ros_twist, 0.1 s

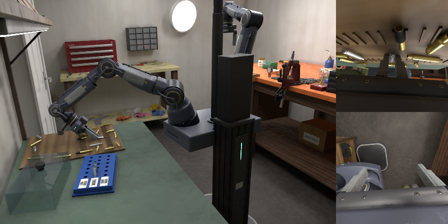R 302 -347 408, 0 0 -100, 0 -100 0, 110. L 196 581 25, -28 -67 -69, 92 -39 0, 13. Base. Camera -1065 839 547, 84 -45 -31, -48 -87 -4

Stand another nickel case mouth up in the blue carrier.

right_twist: {linear: {x: 0.000, y: 0.000, z: 0.000}, angular: {x: 0.00, y: 0.00, z: 0.00}}
right_gripper: {position: 0.110}
left_twist: {linear: {x: 0.000, y: 0.000, z: 0.000}, angular: {x: 0.00, y: 0.00, z: 0.00}}
left_gripper: {position: 0.000}
cmd_vel: {linear: {x: 0.000, y: 0.000}, angular: {z: 0.00}}
